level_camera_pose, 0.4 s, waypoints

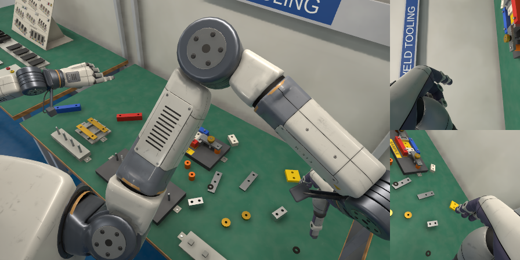R 268 507 291, 0 100 0, 13 0 99, 96, tips 15 -12 123, 21 106 124, 4 106 125, -13 107 122, -28 104 102. L -335 573 824, 21 55 81, -95 29 5, 72, tips 15 12 123, 15 -105 124, 6 -43 74, -10 -40 66, -21 -39 60. Base. Camera 832, 3 70 71, 100 -4 0
R567627323500600500513500599096t500500500i500500500m500500500r500500500l500500500 L416643456521555581405529505072t500500500i500500500m500500500r500500500l500500500 B500500500

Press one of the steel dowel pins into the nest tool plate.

L404665438512592538407524471072i500500501r499500500l500500501
